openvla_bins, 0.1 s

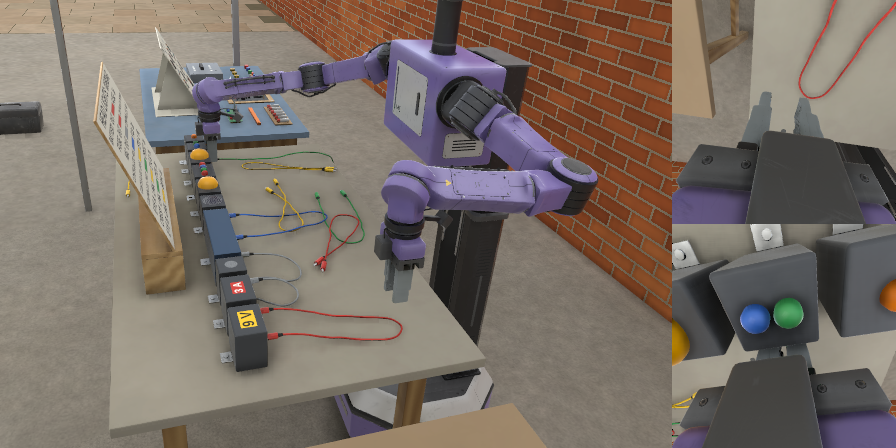R -394 -214 1885, -4 88 47, -30 -46 83, 11. L 111 122 1095, -5 88 47, -30 -46 83, 30. Base. Camera 1569, 5 -88 -47

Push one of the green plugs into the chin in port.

127 128 128 128 128 128 0 122 125 140 129 116 122 81 128 128 128
